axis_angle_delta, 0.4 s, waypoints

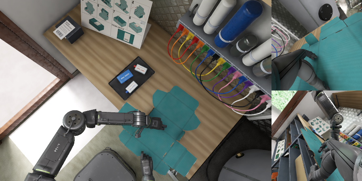R 417 -12 -5, 28 33 -90, 57 70 44, 29, tips 13 11 90, 13 67 91, 5 37 62, -8 34 56, -18 33 50. L 588 55 12, 2 -2 -100, -58 81 -2, 81, tips 12 11 103, 20 -89 104, 6 -91 104, -8 -34 55, -18 -33 51. Base. Camera 492 118 1059, 16 15 -98, 70 -72 0

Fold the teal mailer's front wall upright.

right position: 2.2 0.2 2.9; rotation: -0.66 0.75 0.03 1.6; gripper: 2.9; thumb: 0.0 0.0 0.0; index: 0.0 0.1 0.0; middle: 0.0 0.0 0.0; ring: 0.1 0.0 0.0; little: 0.0 0.0 0.0
left position: 0.0 0.1 -0.8; rotation: 0.66 0.75 -0.08 1.2; thumb: 0.0 -0.1 0.0; index: 0.0 -0.1 0.0; middle: -0.1 0.2 0.2; ring: 0.0 0.0 0.0; little: 0.0 0.0 0.0
base: 0.0 0.0 0.0
